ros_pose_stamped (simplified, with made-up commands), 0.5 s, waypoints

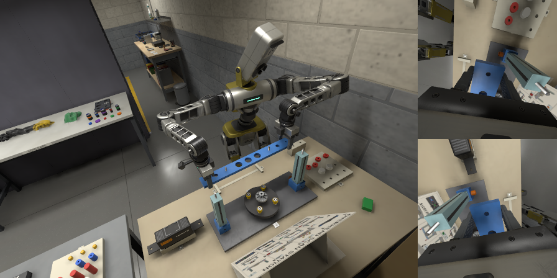R 447 -380 1010, -1 1 -100, -98 -18 1, 56. L 367 49 1011, 0 1 -100, 98 18 0, 56. Base. Camera 1018 -411 1685, -78 10 -61, 25 95 -16
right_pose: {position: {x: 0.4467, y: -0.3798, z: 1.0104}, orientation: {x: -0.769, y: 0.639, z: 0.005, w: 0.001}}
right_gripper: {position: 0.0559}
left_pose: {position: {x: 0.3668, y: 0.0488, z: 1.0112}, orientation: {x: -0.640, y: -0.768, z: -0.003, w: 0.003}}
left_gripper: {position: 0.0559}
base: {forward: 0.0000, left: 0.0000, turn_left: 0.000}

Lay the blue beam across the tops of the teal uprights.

right_pose: {position: {x: 0.5327, y: -0.3646, z: 1.0794}, orientation: {x: -0.769, y: 0.639, z: 0.001, w: -0.002}}
right_gripper: {position: 0.0465}
left_pose: {position: {x: 0.4521, y: 0.0643, z: 1.0806}, orientation: {x: -0.640, y: -0.768, z: -0.001, w: 0.001}}
left_gripper: {position: 0.0469}
base: {forward: -0.0001, left: 0.0000, turn_left: 0.000}
